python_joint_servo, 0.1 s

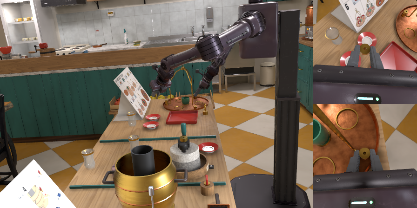R joints 47 76 -101 103 2 -23 -94, 455 -353 37, 61 7 -79, 12 -99 1, 23. L joints 70 58 -92 97 -29 -4 -104, 592 153 192, 49 -51 -71, -72 -70 0, 22. Torso joints 818. Base. Camera 88 1716 651, 29 -91 -30, -96 -28 -10
right.servo_j([0.818, 1.324, -1.769, 1.798, 0.041, -0.403, -1.639])
right.gripper.move(0.023)
left.servo_j([1.227, 1.006, -1.598, 1.700, -0.498, -0.062, -1.819])
left.gripper.move(0.022)
torso.move(0.818)
base.move(0.000, 0.000, 0.000)

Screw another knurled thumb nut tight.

right.servo_j([0.778, 1.244, -1.710, 1.839, -0.005, -0.737, -1.343])
right.gripper.move(0.015)
left.servo_j([1.227, 1.007, -1.598, 1.702, -0.497, -0.062, -1.819])
left.gripper.move(0.013)
